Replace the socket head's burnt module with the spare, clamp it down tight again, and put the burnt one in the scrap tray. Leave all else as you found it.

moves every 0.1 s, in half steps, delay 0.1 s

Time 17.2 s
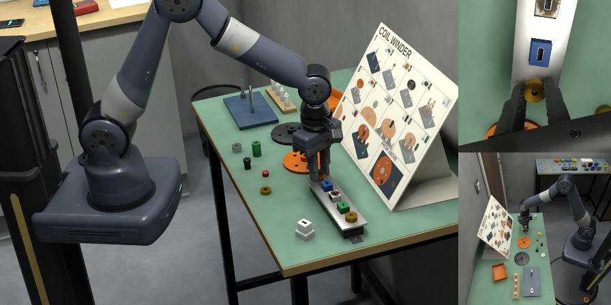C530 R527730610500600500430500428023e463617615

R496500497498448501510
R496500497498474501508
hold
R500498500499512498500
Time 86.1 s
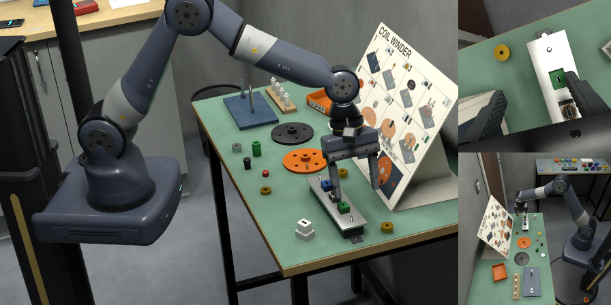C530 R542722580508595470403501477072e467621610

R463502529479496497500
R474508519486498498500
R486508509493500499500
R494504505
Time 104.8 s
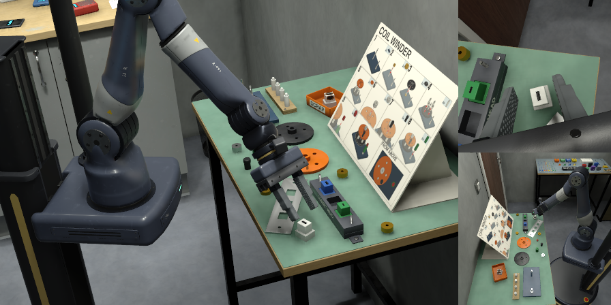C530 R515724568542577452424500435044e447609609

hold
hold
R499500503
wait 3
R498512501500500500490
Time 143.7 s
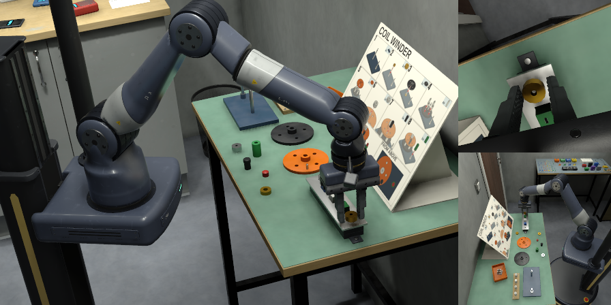C530 R538729568500600500402500481031e471628595

R497498499500450500469
R497498499500474500500
R498498501500488500500
R497498499
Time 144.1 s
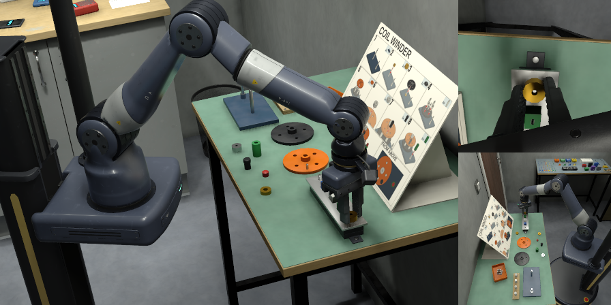C530 R538729568500600500419500441024e471628595

hold
hold
R497500499500516500500
R497500499500536500500
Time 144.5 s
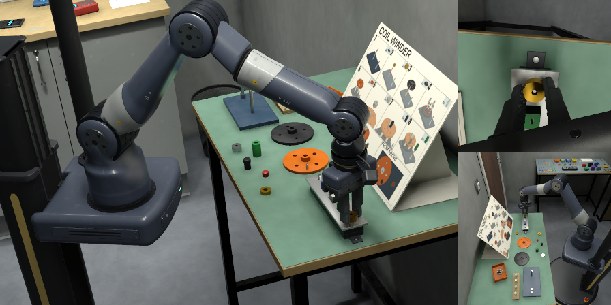C530 R538729568500600500420500441023e471628595

R497500499500568500500
R497500499500592500500
R497500499500606500500
R497500499500608500500
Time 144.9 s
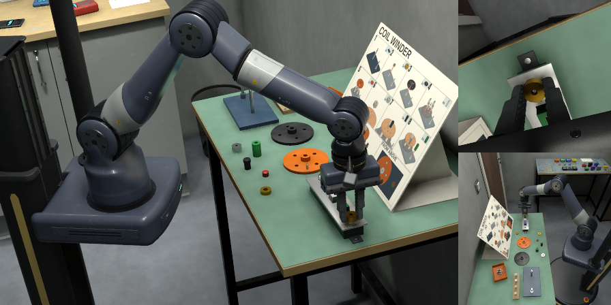C530 R539729568500600500400500492023e471628595

R497500499500608500500
R497500499500608500500
R497500499500608500500
R496500500500606500500
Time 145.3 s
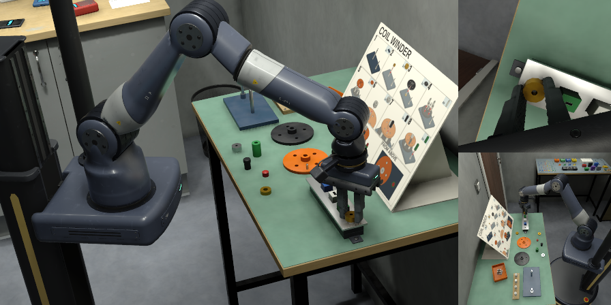C530 R539729568500600500419500559023e472628595

R496500500500606500500
R496500500500606500500
R496500500500610500500
R496500500500608500500
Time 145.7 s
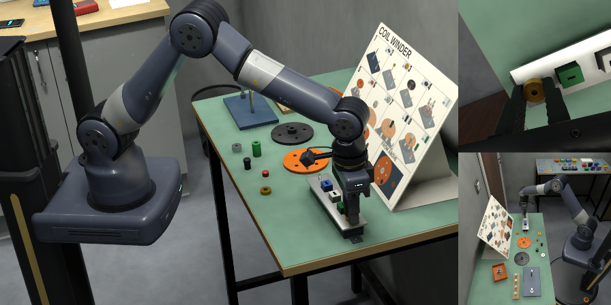C530 R539729568500600500494500600023e472628595

R496500500500608500500
R496500500500608500500
R496500500499608498500
R496500500499608498500
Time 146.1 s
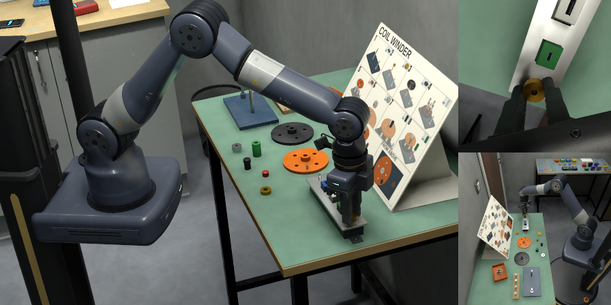C530 R539730568499600500561500579023e472628595

R496500500500608500500
R496500502502606499500
R496500502502608499500
R496500502502608499500
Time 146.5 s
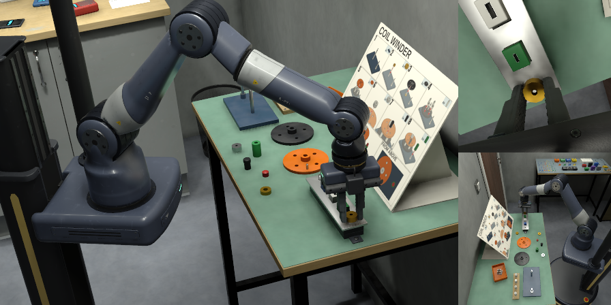C530 R539730567500600500600500502023e472628595

R496500502499608498500
R496500502499608498500
R498500501500608500500
R498498501502608499500
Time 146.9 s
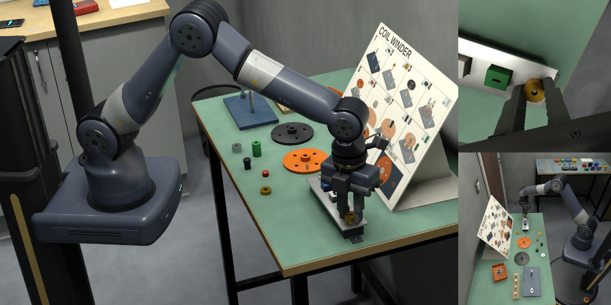C530 R538730568500600500571500430023e472628595

R498498501501606497500
R498498501499604498500
R498498501500578500500
R498498501500552500510
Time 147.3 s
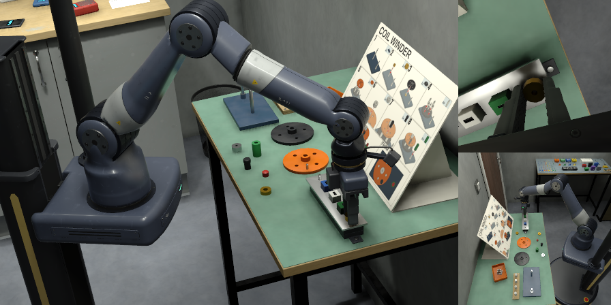C530 R538730568500600500503500400023e472628595

R497498499500526500508
hold
R498498501500488500500
R498500501500466500500
